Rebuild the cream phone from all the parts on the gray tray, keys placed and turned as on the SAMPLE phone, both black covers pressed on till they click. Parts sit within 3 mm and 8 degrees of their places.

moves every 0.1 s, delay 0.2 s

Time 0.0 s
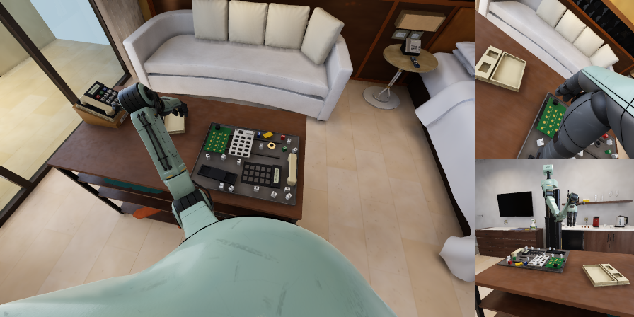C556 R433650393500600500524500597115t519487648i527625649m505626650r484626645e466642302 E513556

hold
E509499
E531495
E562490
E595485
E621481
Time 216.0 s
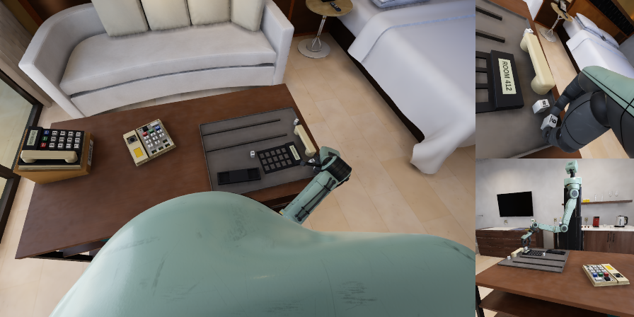C561 R589704354502600504545495589009t519536648i521576649m508552589r487549580e515661265 E480560

Rm500500496r500500497
Rm500500496r500500497
R500498500m500500496r500500497
R500495500t501511497i501490497m500500496r500501497
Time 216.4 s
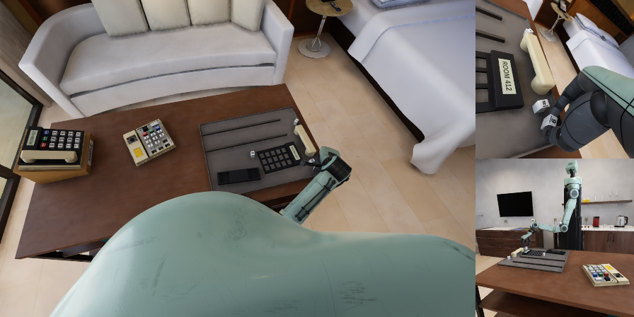C561 R589704354502600504545495589007t519537648i521573649m508552584r487549575e515661265 E480560

R500488500m500500496r500501497
R498479500500499500500
R492470502500497500500m500501497r500501497
R483465505500495500500
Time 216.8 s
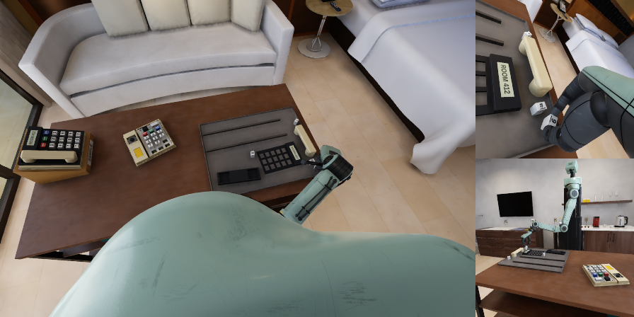C561 R588700354502600504545495589007t519538648i521574649m508552579r487550571e515661265 E480560

R466472508500490500500
R451482512499485501500m500501499r500501498
R442492513499482501500
R440498514500480501500
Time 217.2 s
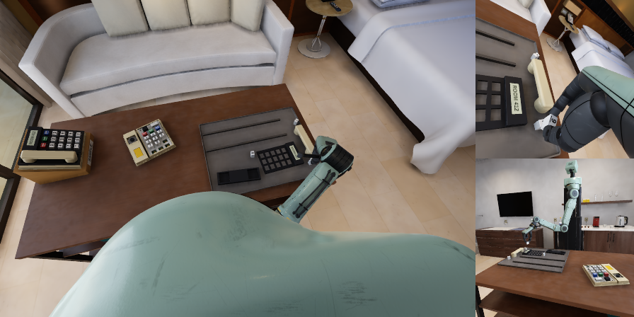C561 R577687357502600505534495594007t519538648i521574649m509553577r487551569e514661266 E480560

R439501513500480501500
R439500513500479501500
R439501512500478501500
R439501513500478501500
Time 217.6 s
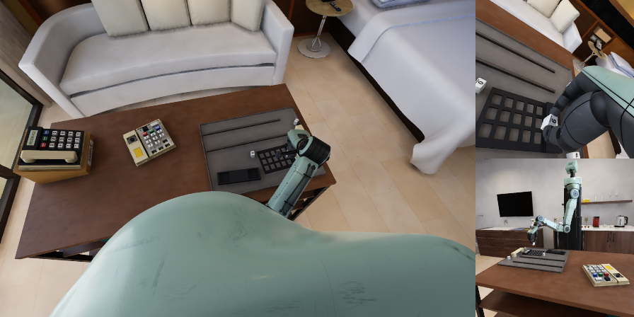C561 R551686363501600505505495600007t519538648i521574649m509554576r487552567e508662265 E480560

R439501514500478501500
R440501514500478501500
R440501514500478501500
R440500514500478501500
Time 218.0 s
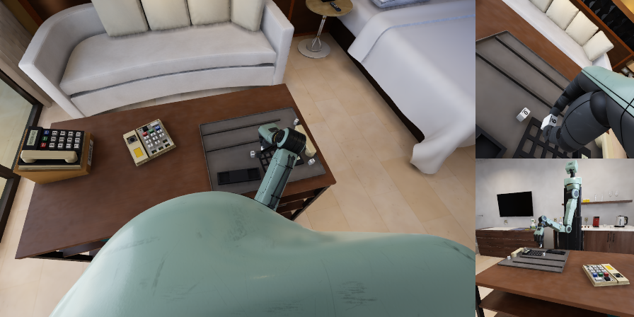C561 R524686369500600505472496596007t519538648i521574649m509554576r487552567e504662267 E480560

R440500515500478501500
R439500515500479502500
R439501515500479501500
R440501515500480501500
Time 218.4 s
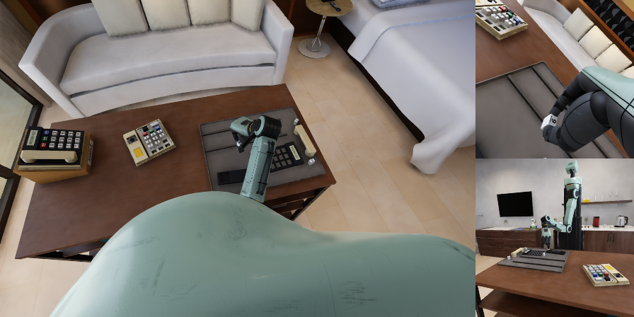C561 R498686376499600504442496581007t519538648i521574649m509554576r487552567e501661274 E480560

R440501514500481501500
R439501514500481501500
R439502513500481501500
R441506512500483501500
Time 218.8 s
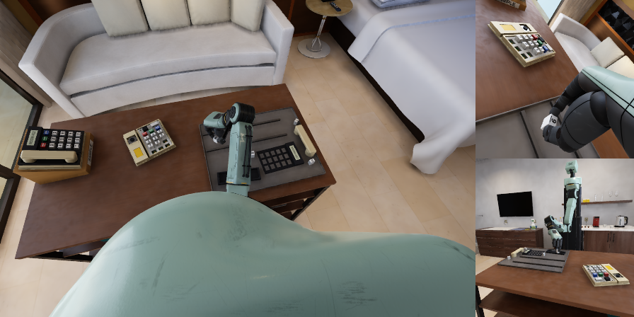C561 R471686383498600502420497560007t519538648i521574649m509554576r487552567e496657284 E480560

R448514510501486501500
R457521507501488501500
R471526504500492501500
R484527503501496501500
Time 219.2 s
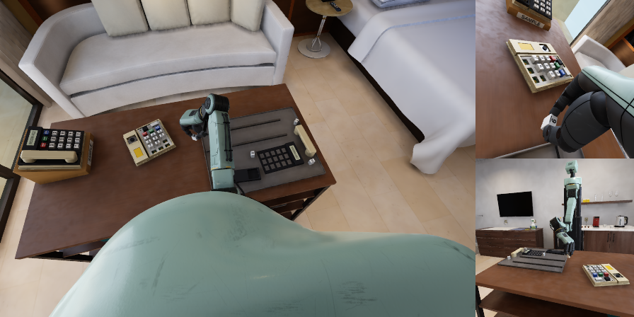C561 R448691388497600502408497539007t519538648i521574649m509554576r487552567e489652295 E480560

R493524501501498501500t502511497
R497518500
R499509500
hold
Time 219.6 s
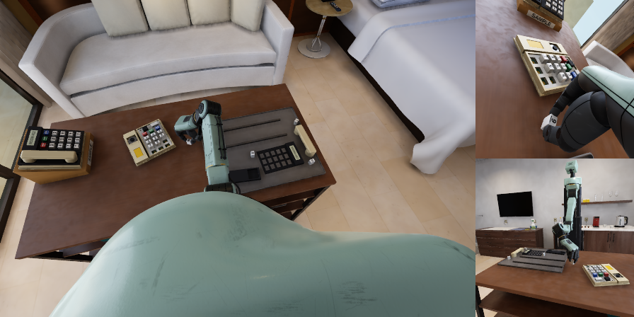C561 R441701389497600501406496533007t519538648i521574649m509554576r487552567e485650298 E480560

hold
R500504500501500501500
R500507500501499501500
R500507500
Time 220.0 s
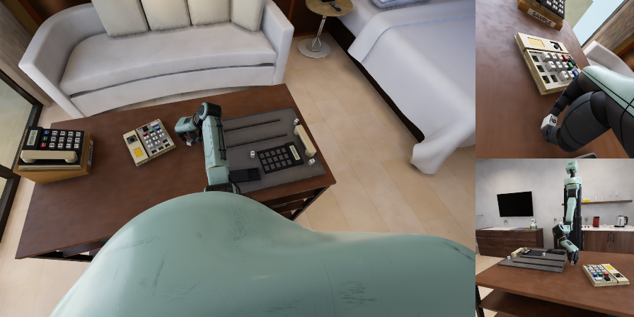C561 R441703390496600502406496534007t520538648i521574649m509554576r487552567e485650298 E480560

R500504501
R500502500
hold
hold
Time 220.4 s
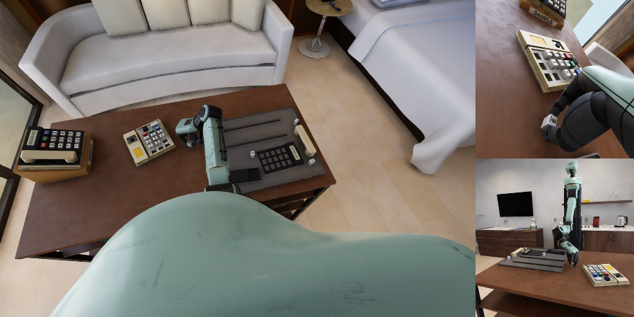C561 R441705390495600502406495533007t520538648i521574649m509554576r487552567e486650298 E480560

Rt501505499i501495499
Rt499500500i500499500
Rt500499500i500501500
hold
Rt501499500i500501500
Ri500501500
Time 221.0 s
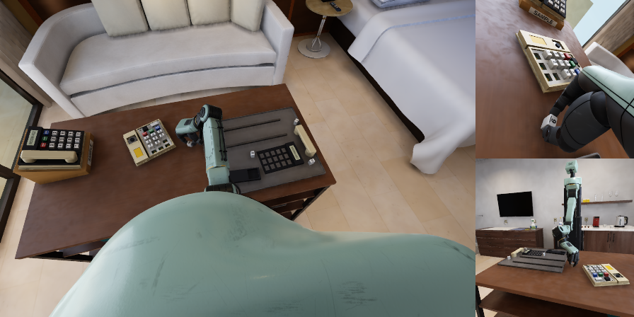C561 R441705390495600502406495533009t519536648i521575650m509554576r487552567e486650298 E480560

Rt500499500
hold
R500498500
R500496500t500499500i500502500m500498504r500498505
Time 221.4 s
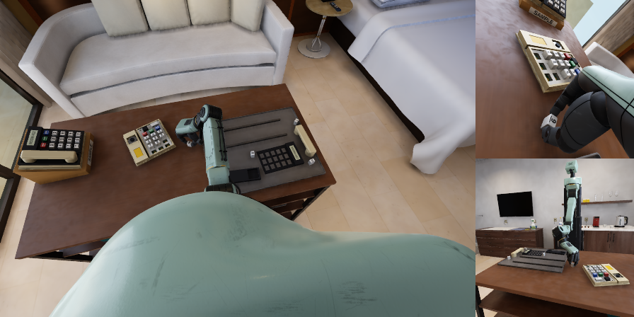C561 R441705390495600502406495533011t520535648i521576650m509554576r487552567e486650298 E480560

R500492500m500499504r500499506
R501489499t500498500i499503500m499499509r500500508
R501487499m500500505r500499507
R501487499t500499501m500500503
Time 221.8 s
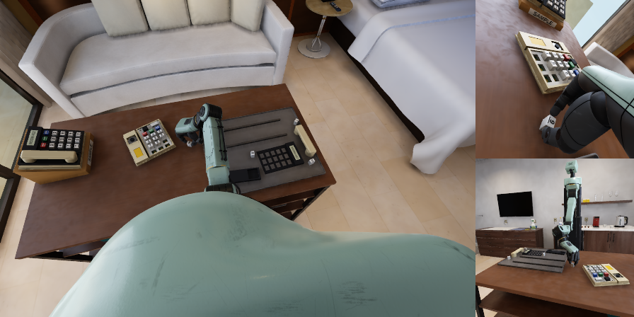C561 R441704389495600502406495533012t520534648i521578650m509553579r487550571e486650298 E480560

R500490500m500500503r500498504
R500496500
R500499500
Rm500500503
